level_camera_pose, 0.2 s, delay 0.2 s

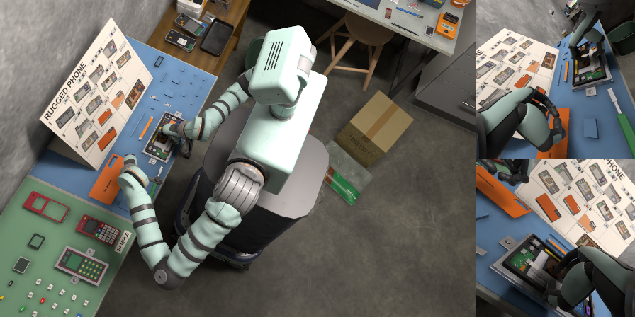R 5 1480 646, -6 100 -4, -87 -3 49, 5, tips 14 26 91, 15 52 92, 5 36 62. L -107 1435 507, 0 100 0, 30 0 -95, 0, tips 14 -32 89, 17 -46 90, 6 -37 52. Base. Camera 2297, 16 92 37, 98 -17 0
R501870412494600496413497549005t500500500i500500500m500500500 L473859377500600500530500405000t500500500i500500500m500500500 B500500500

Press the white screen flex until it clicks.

R501870411487597482413497550005 Lt505478484i505520484m499500501
